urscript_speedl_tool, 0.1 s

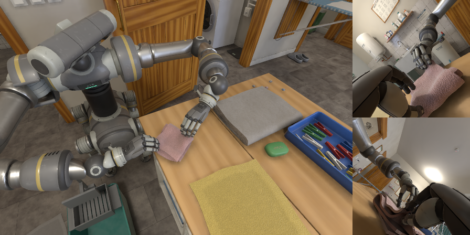R -79 524 350, 74 56 37, 50 -83 24, 0, tips 13 30 106, 20 44 106, 2 43 108, -11 39 103, -23 40 92. L 41 510 395, -26 91 -32, 58 41 70, 31, tips 13 -18 105, 18 -61 105, 3 -62 105, -10 -60 102, -23 -62 92. Camera 563, 0 74 67, 100 0 0

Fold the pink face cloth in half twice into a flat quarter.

speedl(in_tool([0.000, 0.000, 0.000, 0.00, 0.00, 0.00]), a=5) # right
rq_move(255) # right
set_thumb([0.000, 0.000, 0.000]) # right
set_index([0.000, 0.000, 0.000]) # right
set_middle([0.000, 0.000, 0.000]) # right
set_ring([0.000, 0.000, 0.000]) # right
set_little([0.000, 0.000, 0.000]) # right
speedl(in_tool([0.047, -0.083, -0.009, -0.25, -0.41, 0.08]), a=5) # left
rq_move(169) # left
set_thumb([0.001, -0.032, 0.003]) # left
set_index([0.000, 0.026, 0.000]) # left
set_middle([0.000, 0.029, 0.000]) # left
set_ring([0.000, 0.040, 0.000]) # left
set_little([-0.001, 0.038, -0.010]) # left
